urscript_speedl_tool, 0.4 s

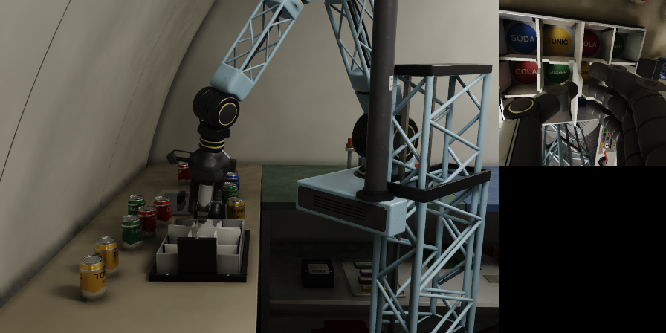R -116 389 1243, -14 96 23, 1 -23 97, 13, tips 0 -19 176, 30 16 178, 0 17 178, -30 17 178. Base. Camera 1362, 0 22 98, 100 0 0

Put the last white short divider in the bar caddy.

speedl(in_tool([0.000, 0.003, -0.001, 0.25, -0.31, 0.06]), a=5)
rq_move(250)
set_thumb([0.000, 0.012, 0.000])
set_index([0.000, -0.013, 0.000])
set_middle([0.000, -0.015, 0.000])
set_ring([0.000, -0.013, 0.000])
set_base([0.000, 0.000, 0.000])
